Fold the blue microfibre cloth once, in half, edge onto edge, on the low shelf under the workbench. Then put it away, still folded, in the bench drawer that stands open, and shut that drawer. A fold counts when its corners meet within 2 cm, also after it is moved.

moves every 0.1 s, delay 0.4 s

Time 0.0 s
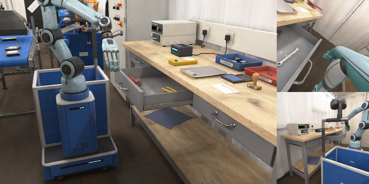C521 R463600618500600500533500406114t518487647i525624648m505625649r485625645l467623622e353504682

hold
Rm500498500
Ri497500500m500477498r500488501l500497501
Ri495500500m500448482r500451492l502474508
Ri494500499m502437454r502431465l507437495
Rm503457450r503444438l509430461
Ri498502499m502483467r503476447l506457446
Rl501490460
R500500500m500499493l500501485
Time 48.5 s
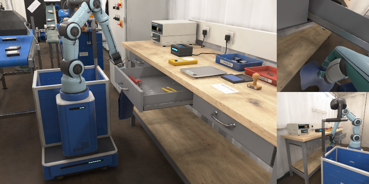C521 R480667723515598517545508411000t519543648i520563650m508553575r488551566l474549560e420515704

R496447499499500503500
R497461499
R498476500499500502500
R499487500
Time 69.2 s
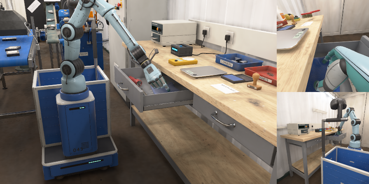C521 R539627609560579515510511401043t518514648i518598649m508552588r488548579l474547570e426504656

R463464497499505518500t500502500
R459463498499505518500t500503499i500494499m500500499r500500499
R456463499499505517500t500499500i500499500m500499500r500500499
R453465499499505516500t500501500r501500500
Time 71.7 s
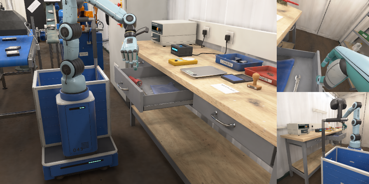C521 R495595596515599500489502401021t518529648i518582650m508552589r488548579l474547571e394494666

R498510458495487490500
R495510459495487490500
R492510462495486490500
R489511466495485490500
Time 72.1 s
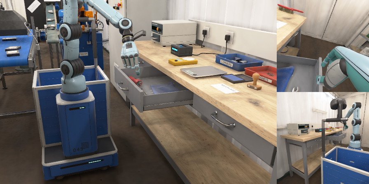C521 R498598583524597498501498400021t518529648i518582650m508552589r488548579l474547571e396494664

R486511471496484490500
R483510476497484490500
R480509482498484490500
R478507487498484490500
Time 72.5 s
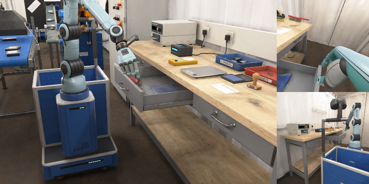C521 R497602569535594499517492402021t518529648i518582650m508552589r488548579l474547571e398495660

R477506492499485490500
R476506497500485490500
R476505500500486490500
R476504503500487491500
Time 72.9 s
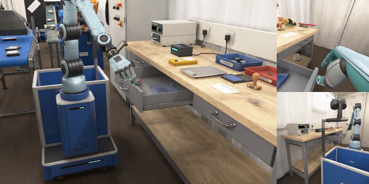C521 R492605561546589504535486407021t518529648i518582650m508552589r488548579l474547571e399495655

R478503506501489492500
R479502507502491492500
R482501507502492493500
R484501507501493494500
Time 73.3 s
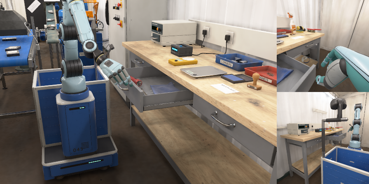C521 R484607560554583512549481415021t518529648i518582650m508552589r488548579l474547571e397496650

R488500506501495496500
R492500504501496497500
R496500502
hold
